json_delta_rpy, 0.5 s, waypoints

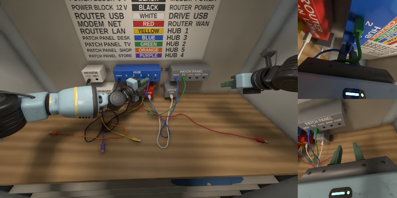R 583 -351 224, 77 8 -64, 9 -100 -1, 34. L 686 9 180, 78 -62 0, 1 2 100, 12. Base. Head 0 40. Camera 185 0 476, 77 0 -64, 0 -100 0

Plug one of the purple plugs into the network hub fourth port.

{"right": {"position": {"x": 2.4, "y": 0.3, "z": -1.1}, "rotation": {"roll": 0.0, "pitch": 0.1, "yaw": 0.0}}, "left": {"position": {"x": 14.0, "y": 4.8, "z": -4.8}, "rotation": {"roll": 0.3, "pitch": 0.9, "yaw": 1.1}, "grip": 0.00}, "base": {"forward": -0.1, "left": 0.0, "turn_left": 0.0}}
